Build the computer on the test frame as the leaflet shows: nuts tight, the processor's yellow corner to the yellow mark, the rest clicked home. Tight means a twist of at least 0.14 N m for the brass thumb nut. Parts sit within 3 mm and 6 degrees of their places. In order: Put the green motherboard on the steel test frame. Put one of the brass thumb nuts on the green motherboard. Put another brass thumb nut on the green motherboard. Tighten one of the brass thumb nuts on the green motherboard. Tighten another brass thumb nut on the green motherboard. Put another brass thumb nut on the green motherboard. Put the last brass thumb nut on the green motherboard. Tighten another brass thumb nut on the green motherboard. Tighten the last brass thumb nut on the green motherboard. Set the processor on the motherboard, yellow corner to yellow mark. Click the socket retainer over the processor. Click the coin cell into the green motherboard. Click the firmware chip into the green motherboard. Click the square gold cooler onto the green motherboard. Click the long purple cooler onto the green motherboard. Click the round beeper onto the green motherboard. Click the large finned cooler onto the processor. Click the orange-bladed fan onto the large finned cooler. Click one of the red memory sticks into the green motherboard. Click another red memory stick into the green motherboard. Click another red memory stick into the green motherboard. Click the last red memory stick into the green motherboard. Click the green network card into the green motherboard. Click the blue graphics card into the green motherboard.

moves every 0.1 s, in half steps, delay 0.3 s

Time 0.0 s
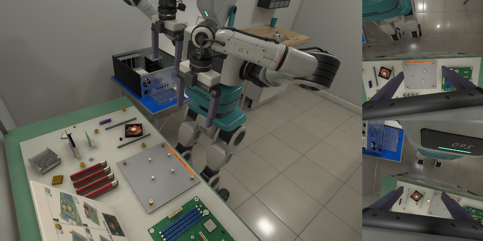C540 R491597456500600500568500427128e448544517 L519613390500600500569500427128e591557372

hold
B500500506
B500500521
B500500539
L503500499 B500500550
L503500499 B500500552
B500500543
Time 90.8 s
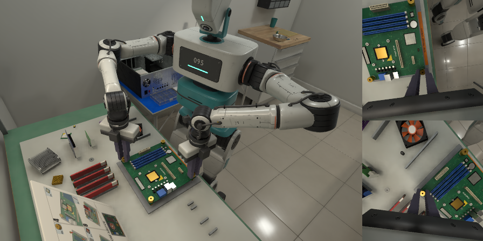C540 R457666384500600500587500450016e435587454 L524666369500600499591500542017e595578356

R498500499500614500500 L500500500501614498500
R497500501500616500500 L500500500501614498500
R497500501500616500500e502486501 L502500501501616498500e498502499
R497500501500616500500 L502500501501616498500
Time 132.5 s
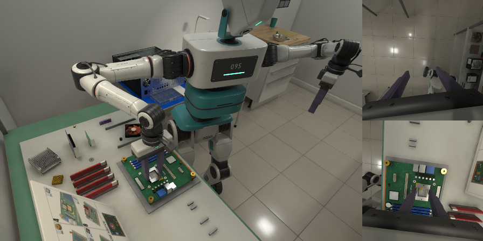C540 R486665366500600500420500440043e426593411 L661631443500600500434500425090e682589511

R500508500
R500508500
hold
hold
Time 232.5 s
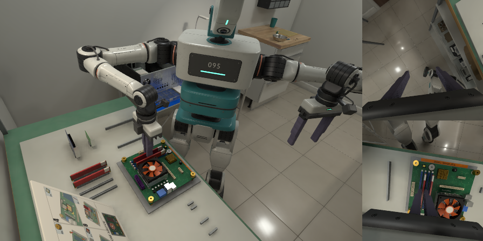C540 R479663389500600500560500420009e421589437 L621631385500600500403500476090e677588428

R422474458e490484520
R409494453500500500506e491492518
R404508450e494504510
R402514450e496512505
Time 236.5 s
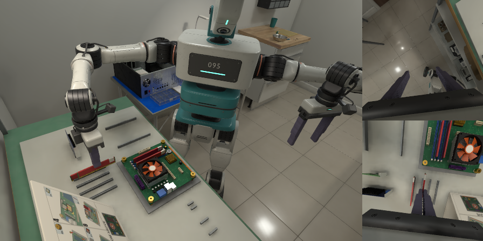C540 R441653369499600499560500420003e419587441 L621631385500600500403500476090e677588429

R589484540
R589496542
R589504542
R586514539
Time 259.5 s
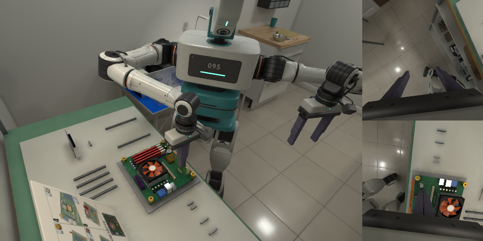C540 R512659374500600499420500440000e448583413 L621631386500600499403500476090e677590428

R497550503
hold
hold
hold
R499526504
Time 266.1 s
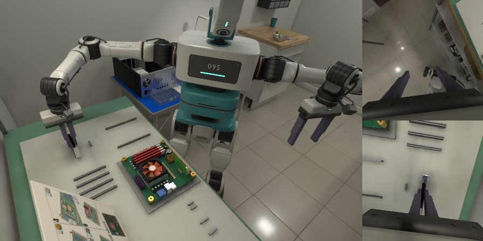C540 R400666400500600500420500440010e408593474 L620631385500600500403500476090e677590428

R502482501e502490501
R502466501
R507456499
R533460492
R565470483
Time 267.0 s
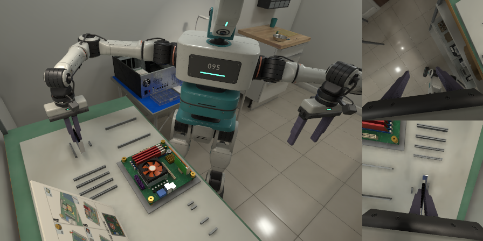C540 R413655396499600500420500440010e409589472 L621631385500600500403500476090e677590428

R599472475e512478449
R597472474e515476446
R597474474e519480443
R596472476e524478441
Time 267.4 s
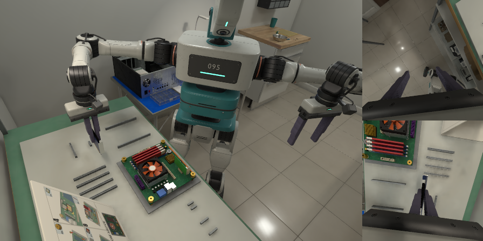C540 R434649391499600500420499441010e410586462 L620631385500600500403500476090e677589428

R598472477e530474437
R599474475
R599482475
R599494475
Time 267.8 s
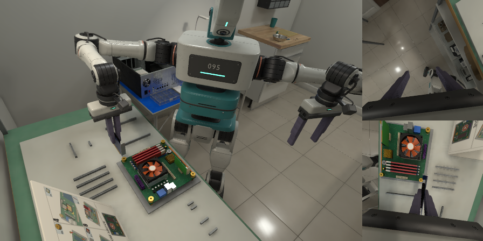C540 R456643386499600500420500440010e416581449 L621631385500600500403500476090e677590428

R599502473
R599504473
R599512475e558490437
R593522477
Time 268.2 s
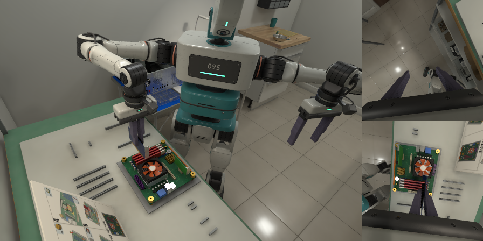C540 R477641380499600500420500440010e425577434 L620631385500600500403500476090e677590428

R577538479
R558554485
R529556492
R508548497
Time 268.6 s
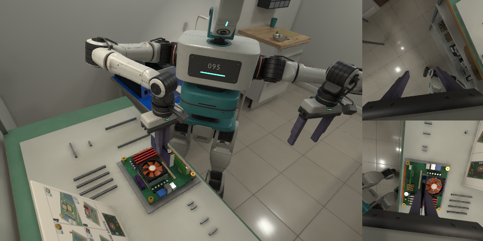C540 R497646375499600500420499440010e438577421 L621631385500600500403500476090e677590428

R500530500
R500512500
hold
hold
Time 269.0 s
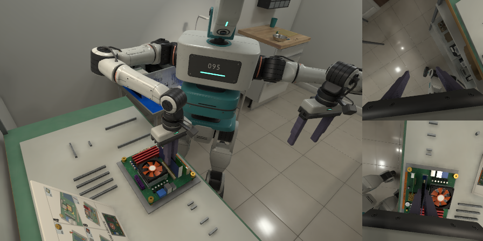C540 R501657374500600500420500440010e441582417 L620631385500600500403500476090e677590428

hold
R498500499497498497500
R498502499494498493500
R500504500
R500506500
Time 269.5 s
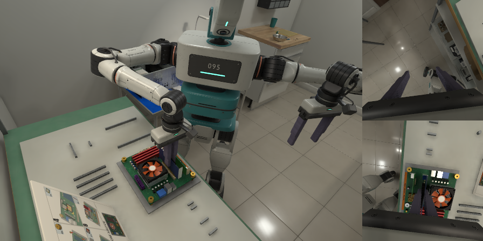C540 R501657374500600500420500440010e440582418 L621631385500600500403500476090e677590428

R500504500
R497502501
R497502501503500503500
R500504500506500507500
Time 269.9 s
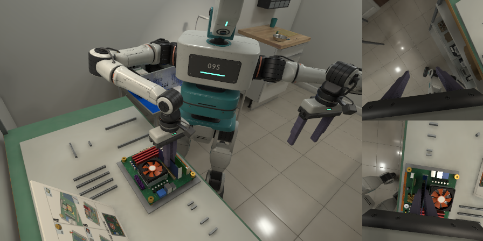C540 R501658374503600497420501440010e438583419 L621631385500600500403500476090e677590428

R501506498
R500506500
R498504499
hold
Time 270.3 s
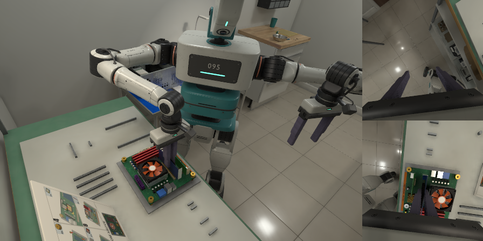C540 R501659374500600500420500440010e440583417 L621631385500600500403500476090e677590428

hold
R500508500
R499518502
R497526501
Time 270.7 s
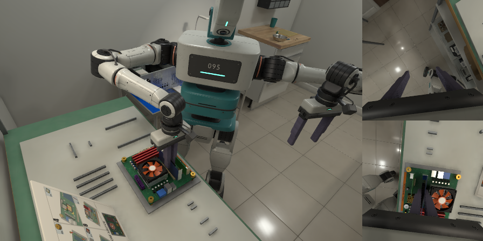C540 R501659374500600500420500440010e440584417 L621631385500600500403500476090e677590428

R497532501
R497534501
hold
hold
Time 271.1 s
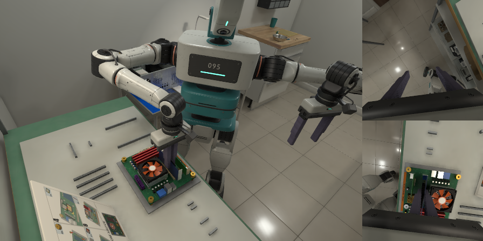C540 R501660374500600500420500440010e440584417 L621631386500600499403500476090e677589428

R497540503
R497544503
R497548503
R497552503
hold
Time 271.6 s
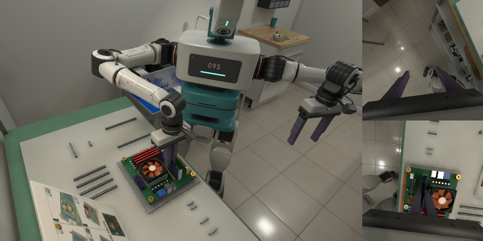C540 R501660374500600500420500440010e440584417 L621631386500600499403500476090e677590428

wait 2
R497526503
R499506502
R499500502
R499500502502500501510
R499500502502500501506
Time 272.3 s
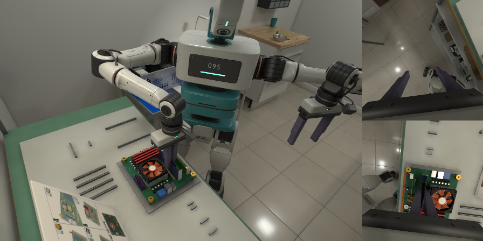C540 R501660374500600500420500440010e440584417 L621631385500600500403500476090e677590428

hold
hold
hold
hold
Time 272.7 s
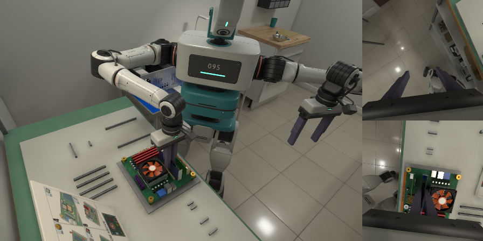C540 R501660374500600500420500440017e440584417 L621631385500600500403500476090e677590428

hold
hold
R500490500
R500474500e501482503
R500452500e500470506
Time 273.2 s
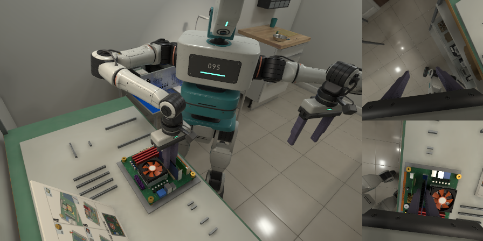C540 R501660374500600501420500440016e440584417 L621631385500600500403500476090e677590428

R497440503
R477446519
R454458540500500500525
R435466554
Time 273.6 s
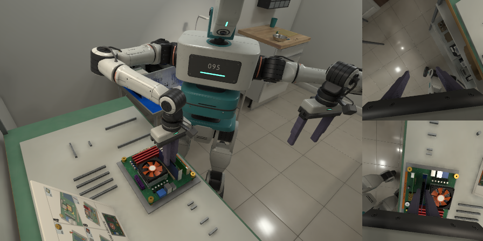C540 R501652374500600500420500440016e440579418 L621631385500600500403500476090e677590428

R428468561500500500540
R427472563500500500540
R427474563502500501540
R427476563502500501533
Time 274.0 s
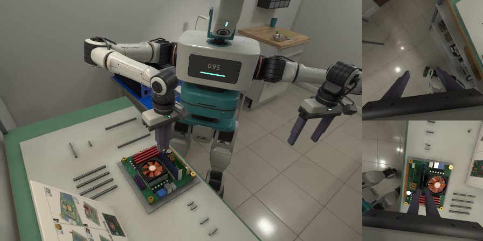C540 R490643383500600500420500440028e428576431 L620631385500600500403500476090e677590428

R424478564
R424480566e459508591
R426482565
R431490558
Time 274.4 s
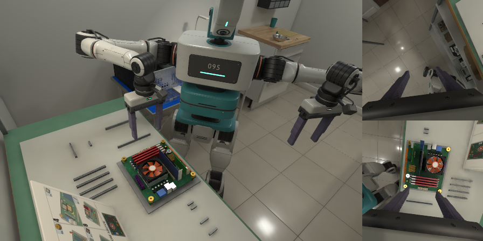C540 R474637397500600499420500440090e416578449 L621631385500600500403500476090e677590428

R439496551
R464498531
hold
R500502500
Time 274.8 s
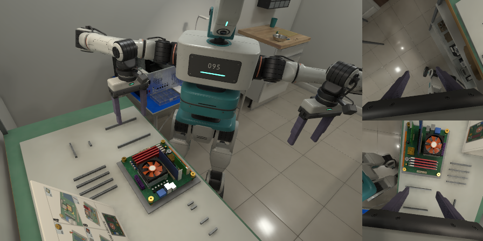C540 R460634409501600499420500440090e411581464 L621631385500600500403500476090e677590428

hold
hold
hold
hold
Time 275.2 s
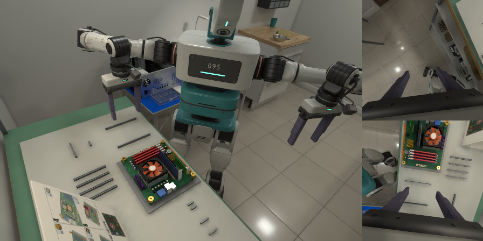C540 R456634413500600500420500440090e409583470 L621631385500600500403500476090e677590428

hold
hold
hold
hold
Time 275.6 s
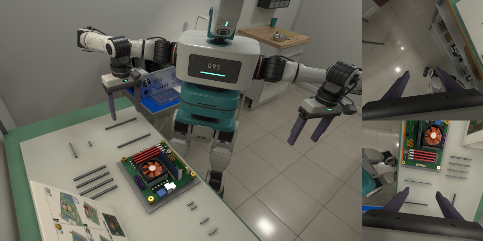C540 R455634413500600500420500440090e409583470 L621631385500600500403500476090e677589428

hold
hold
hold
hold
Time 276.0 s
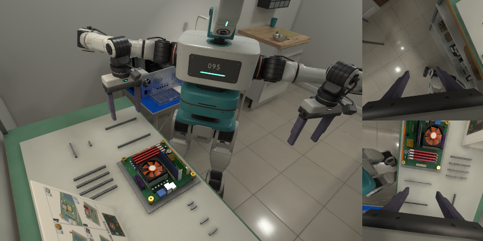C540 R455634413500600500420500440090e409583470 L621631385500600500403500476090e677589428

done
